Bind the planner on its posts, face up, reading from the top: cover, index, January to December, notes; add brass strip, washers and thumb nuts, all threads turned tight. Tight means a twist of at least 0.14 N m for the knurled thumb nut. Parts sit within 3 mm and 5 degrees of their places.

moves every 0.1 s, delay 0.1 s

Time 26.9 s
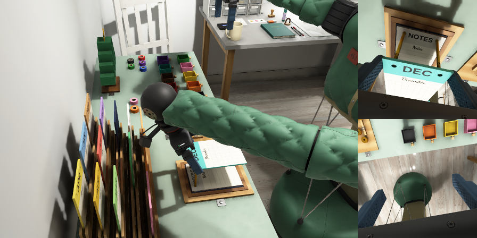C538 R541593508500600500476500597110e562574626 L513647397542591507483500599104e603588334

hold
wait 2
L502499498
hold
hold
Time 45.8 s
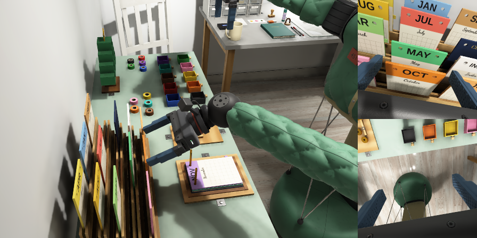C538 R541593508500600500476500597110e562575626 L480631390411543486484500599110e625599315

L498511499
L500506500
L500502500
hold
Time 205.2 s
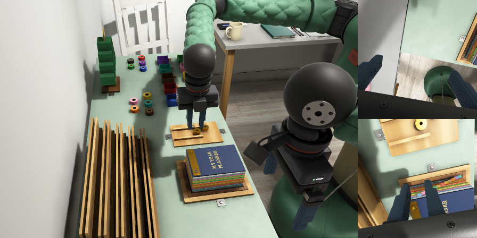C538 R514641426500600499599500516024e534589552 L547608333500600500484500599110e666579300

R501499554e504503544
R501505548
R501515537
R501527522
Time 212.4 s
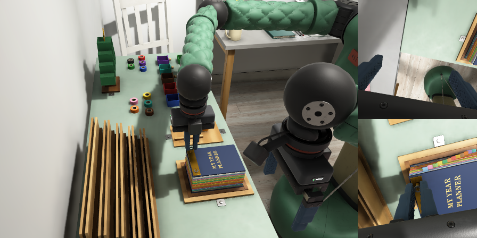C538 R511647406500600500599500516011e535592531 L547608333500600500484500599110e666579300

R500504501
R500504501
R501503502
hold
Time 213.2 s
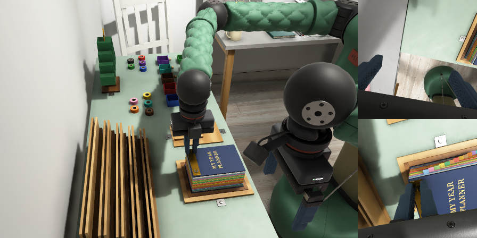C538 R511650406500600500599500516011e535594531 L547608333500600500485500599110e666579300

hold
hold
hold
R501498501
R501493501
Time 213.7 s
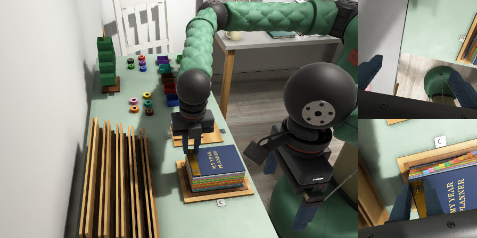C538 R511650406500600500599500516021e535594531 L547608333500600500484500599110e666579300

R501486501500499500513
R502480505500497500500
R503476510500493500500
R505482517500488500500
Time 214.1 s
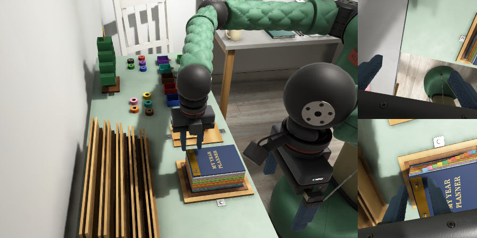C538 R511646406500600500598500518034e535592531 L547608333500600500485500599110e666579300

R507491522500483500500
R507498525500481500500
R508499526500480500500
R508499525500481500500
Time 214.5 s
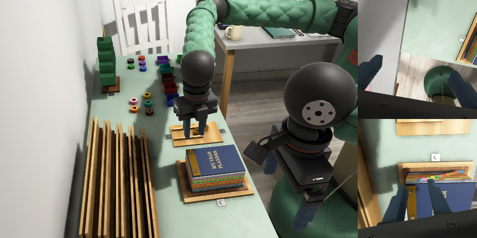C538 R513641415500600500592500540034e535590540 L547607334500600500485500599110e666579300

R508498525500481500500
R508498524500481500500
R508499526500481500500e500501519
R508499526500481500500e500502517
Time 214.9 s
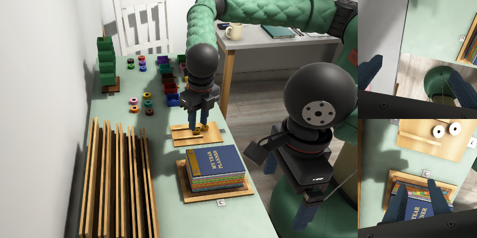C538 R516641425500600500577500564034e534591551 L547608333500600500484500599110e666579300

R507498526500481500500
R507498525500481499500
R508499524501481499500
R508499524501481500500
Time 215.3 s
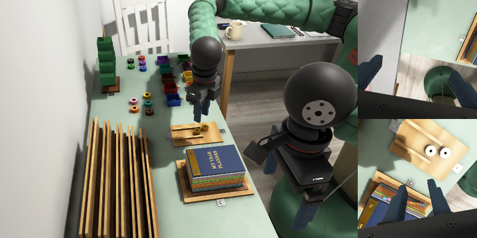C538 R520641435500600500555501583034e535591562 L547607334500600500485500599110e666579300

R508499525500481500500
R507498526500481500500
R507499526500481500500
R507507522500484500500
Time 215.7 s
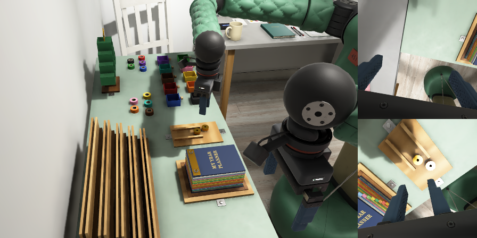C538 R523641446500600500529500596034e536592572 L547608333500600500484500599110e666579300

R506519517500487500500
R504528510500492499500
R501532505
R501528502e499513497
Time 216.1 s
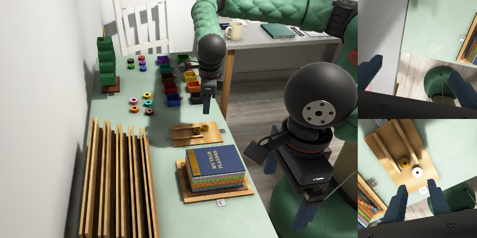C538 R525649453500600500510500599034e537597579 L547607333500600500484500599110e666579300

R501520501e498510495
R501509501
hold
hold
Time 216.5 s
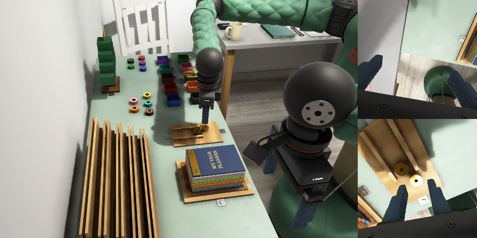C538 R525658453500600500510500599034e537600579 L547607333500600500485500599110e667578300

hold
R502499497
R503501493
R505503487
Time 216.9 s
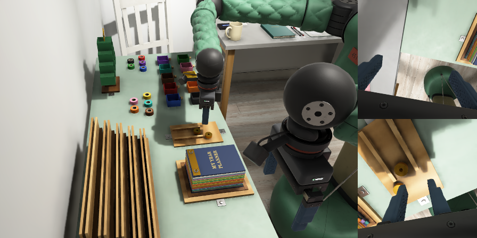C538 R525658453500600500510500599034e537601579 L547608333500600500484500599110e667579300

R506505482
R506508481
R505510483
R503511491500500501500
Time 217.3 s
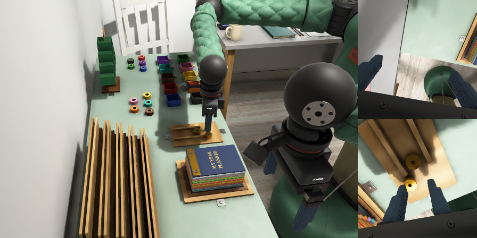C538 R527661445500600500510500599034e536602571 L547608333500600500484500599110e667579300

R502512497
R501511501
R501508502
R501504501
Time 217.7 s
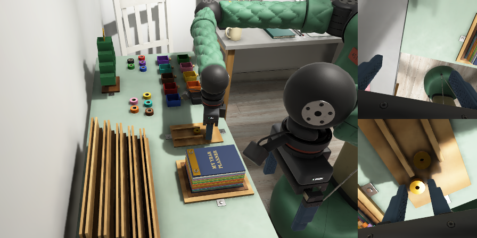C538 R528667442500600500510500599034e535605569 L547608334500600500485500599110e666579300

hold
R500499501
hold
hold
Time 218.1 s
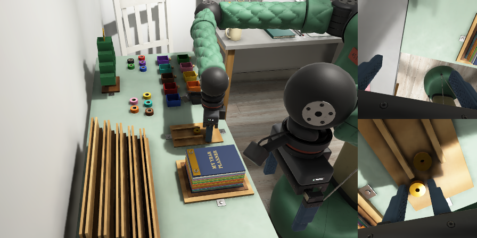C538 R528668442500600500510500599034e535606568 L547608333500600500484500599110e667579300

hold
R501499501500500500482
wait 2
R501498501
hold
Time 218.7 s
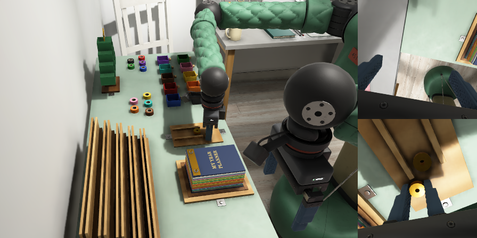C538 R528668442500600500510500599023e535606568 L547608333500600500484500599110e667579300

hold
R501495501
R501489501
R500478501
R500465501
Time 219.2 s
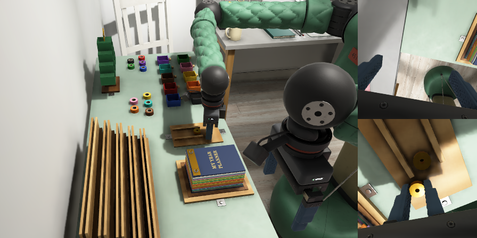C538 R528667442500600500510500599023e535605569 L547608333500600500485500599110e667579300

R501454501
R501448501
R499451495500497500500e499478488
R496459484500491500500e498480477 Le492501502
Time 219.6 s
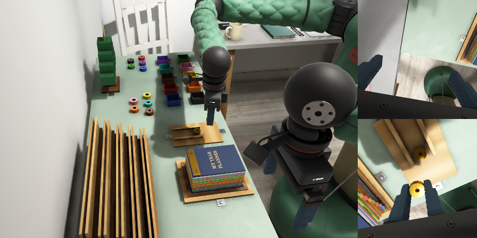C538 R528649442500600500510500599023e535596569 L547608333500600500484500599110e667579300

R494473474500486500500
R493488468500483500500
R491494465500482500500
R492499465500481500500
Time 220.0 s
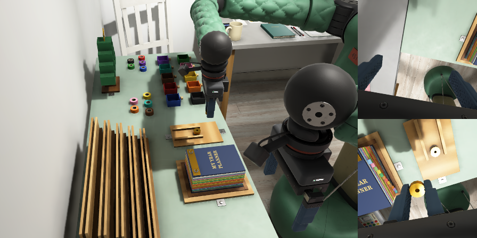C538 R525637432500600501492499600023e535590558 L547608333500600500484500599110e666579300

R492499465499481500500
R491498466499482500500
R491498465499481501500
R492499466499482501500
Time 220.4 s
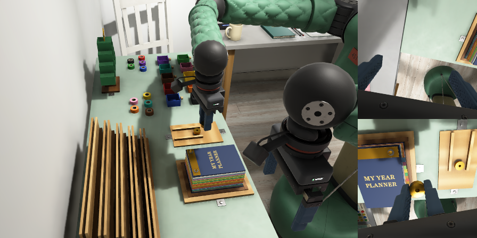C538 R520637417501600500464500593023e534590542 L547607334500600500485500599110e666579300

R492499465500481500500
R491499464500481500500
R491498464499481501500
R492498466499482501500
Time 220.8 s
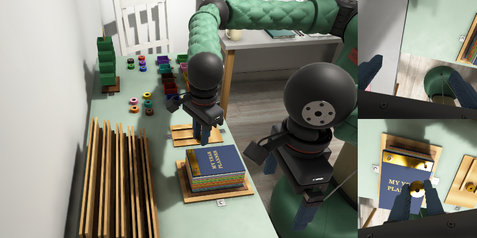C538 R516637401501600501440500580023e536591526 L547608333500600500484500599110e666578300

R493502468500483501500
R494511472500485500500
R495516482499489500500
R498516492
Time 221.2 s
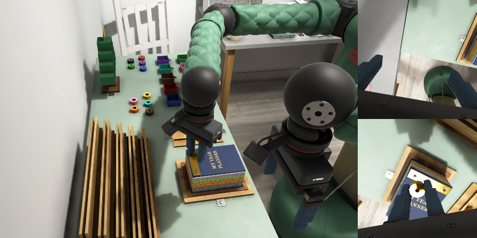C538 R512639387501600501422500562023e539592511 L547608333500600500485500599110e666578300

R500510500
hold
hold
hold
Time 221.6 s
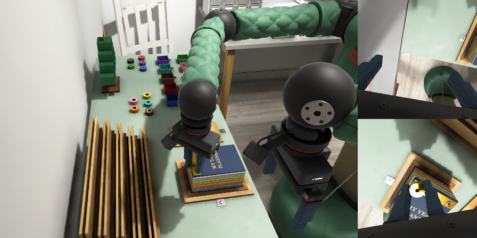C538 R512645385500600500419500558023e540595509 L547607334500600500485500599110e666578300

hold
R501499502
R502499504
R503499506
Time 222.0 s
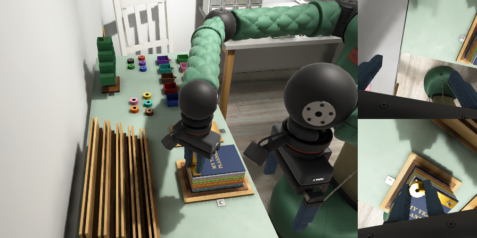C538 R512645384500600500419500559023e540595509 L547608333500600500484500599110e666578300

R504499506
R505500506
R505501505
R503502504
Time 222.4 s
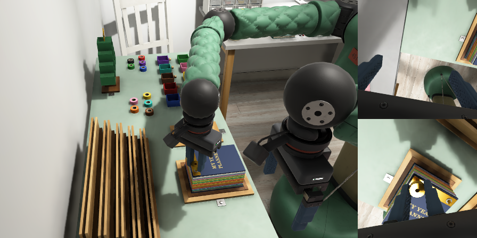C538 R513645386500600500419500559023e539595511 L547607334500600500485500599110e666578300

R501503502
R501503501
R501503501
R501503501
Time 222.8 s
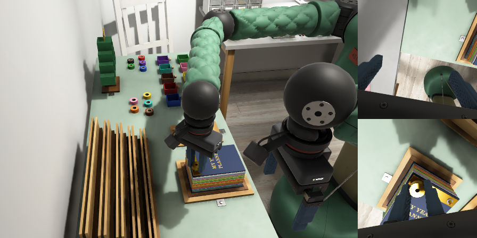C538 R514647387500600500419500559023e539596512 L547608333500600500484500599110e666578300

R501503502
hold
R501498501
hold
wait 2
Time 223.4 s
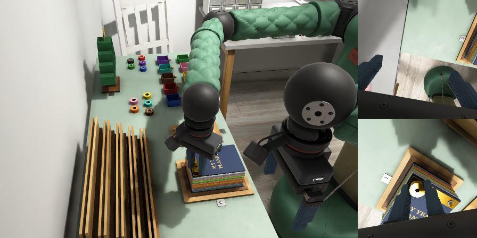C538 R514648387500600500419500559023e539597512 L547608333500600500485500599110e666578300

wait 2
R501498502500521500500
R501498502500543500500
R501498501500552500500
R501498501500553500500
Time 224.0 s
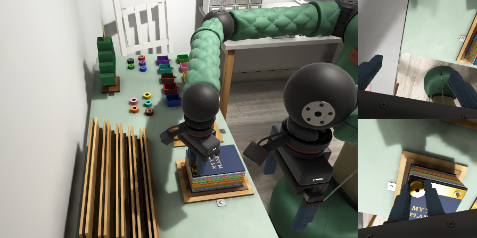C538 R514648387500600500449500586023e539596512 L547608333500600500484500599110e666578300

R501498501500552500500
R501498502500552500500
R501498502500553500500
R501498502500553500500
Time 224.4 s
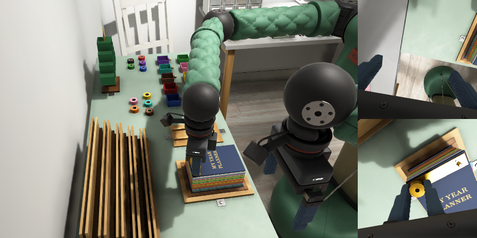C538 R514648387500600500524500597023e539596512 L547608333500600500485500599110e666578300

R501498502500553500500
R501498502500551500500
R501498502501538500500
R501498502501525500500
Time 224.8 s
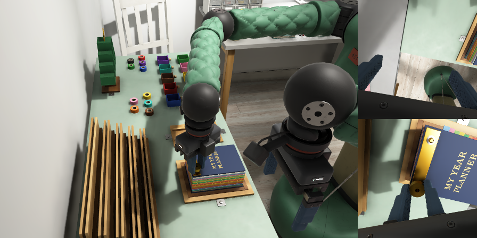C538 R514648387500600500586500551023e539596512 L547608333500600500484500599110e666578300

R501498501500519500500
R501498501500517500500
R501498502500517500500
R501498502500520500500
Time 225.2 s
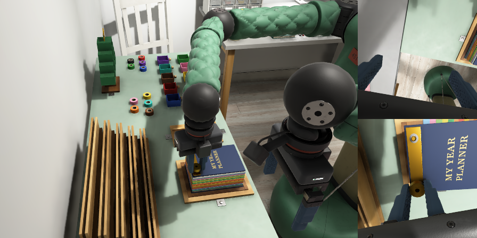C538 R513648387500600500596500529023e539595512 L547607334500600500485500599110e666578300

R501498501500532500500
R501498501500545500500
R501498501500551500500
R501498501500553500500
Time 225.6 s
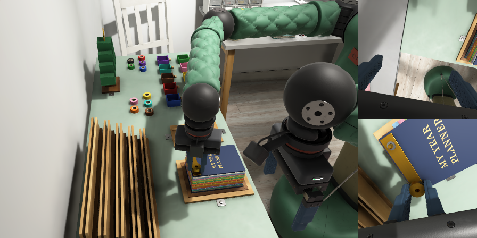C538 R513648387500600500597500476023e539595512 L547608334500600500485500599110e666578300

R501498501500553500500
R501498501500553500500
R501498501500553500500
R501498501500552500500
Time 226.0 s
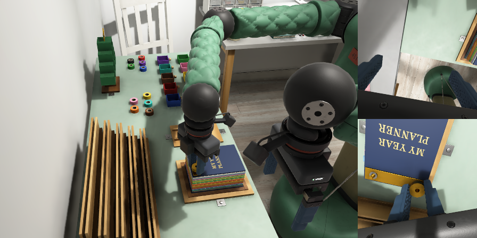C538 R513648387500600500551500414023e539595512 L547608333500600500485500599110e666578300

R501498501500552500500
R501498501500551500500
R501498501500538500500
R501498501500525500500
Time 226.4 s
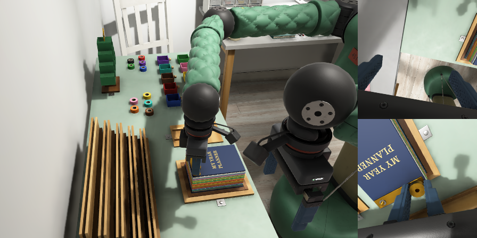C538 R513649387500600500480500402023e539594512 L547608333500600500485500599110e666578300

R501498501500519500500
R501498501500517500500
R501498501500517500500
R501498501500520500500
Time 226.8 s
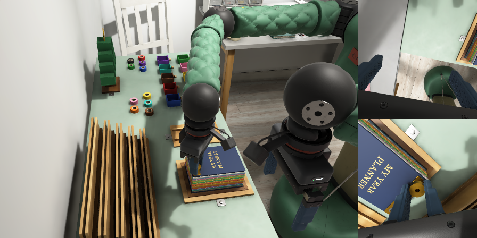C538 R513649387500600500453500412023e539594512 L547608333500600500484500599110e666578300

R501498501500532500500
R501498501500545500500
R501498501500552500500
R501498501500550500500
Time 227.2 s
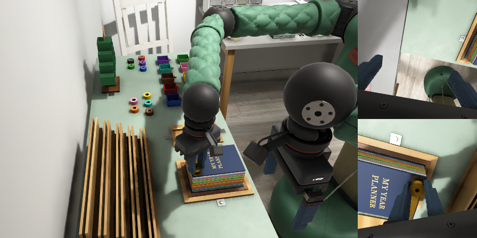C538 R513649387500600500415500448023e539593512 L547608333500600500484500599110e666578300

R501498501500531500500
R501498501500512500500
hold
hold
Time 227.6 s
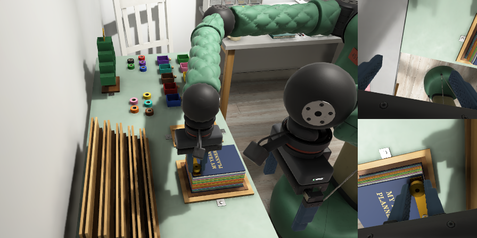C538 R513649387500600500401500483023e539592512 L547608333500600500484500599110e666578300

R501498501500477500510
R501498501500454500509
R501498501500445500500
R501498501500445500500
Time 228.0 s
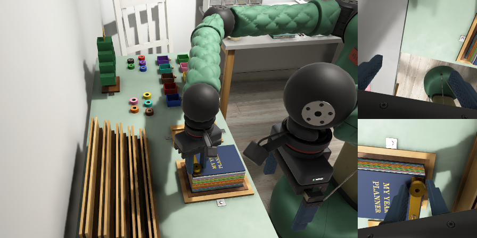C538 R514648387500600500417500444032e539593512 L547608333500600500484500599110e666578300

R501499501500444500500
R501499502500445500500
R501499502500445500500
R501498501500445500500
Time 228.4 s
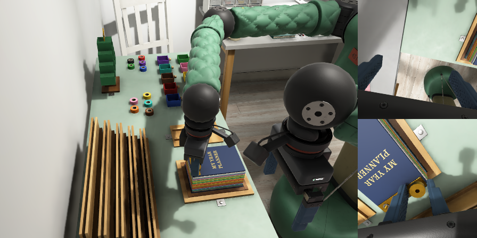C538 R514649387500600500495500400032e539594512 L547608333500600500484500599110e666578300

R501498501500445500500
R501498501500445500500
R500498501499445500500
R500498501499445500500
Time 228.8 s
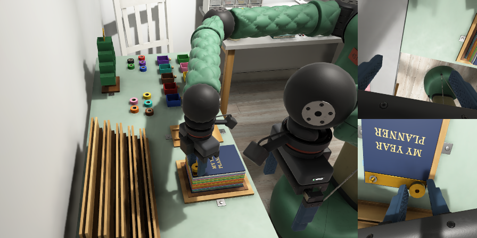C538 R514649387500600501562500421032e539594512 L547608333500600500485500599110e666578300

R501498502500445500500
R501498501500445500500
R501498501500446500500
R501498501500446500500
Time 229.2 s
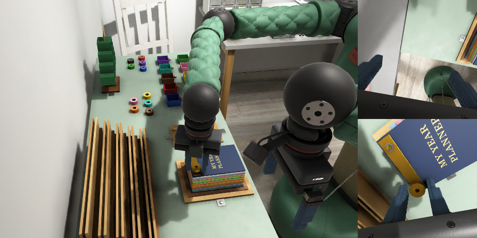C538 R513649387500600500600500491032e539595512 L547608333500600500485500599110e666578300

R501498502500444500500
R501498502500444500500
R501499501500444500500
R501499501500445500500
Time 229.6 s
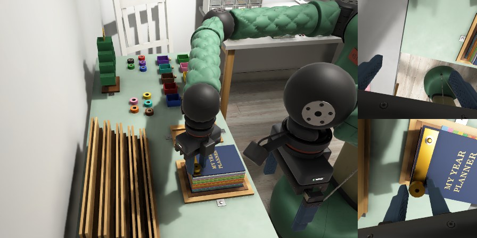C538 R514648387500600500574500567032e539595512 L547608333500600500484500599110e666578300

R501498501500446500500
R501498501500445499500
R501499501500445499500
R501499502500444500500
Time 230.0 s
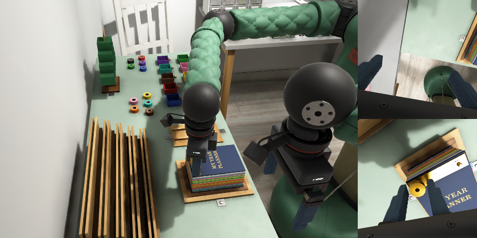C538 R514648387500600500503500600032e539596512 L547608333500600500484500599110e666578300

R501498502500444500500
R501498501500445500500
R501498501500445500500
R501499501500452500484
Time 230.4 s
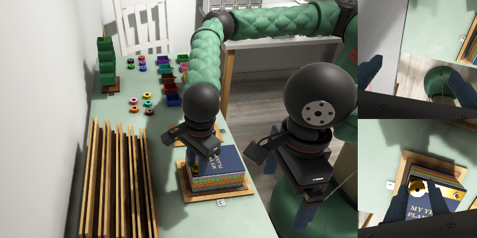C538 R514649387500600500429500570032e539596512 L547608333500600500484500599110e666578300

R500499501500491500500
R500498501500531500500
R501498501500551500500
R501498501500556501500
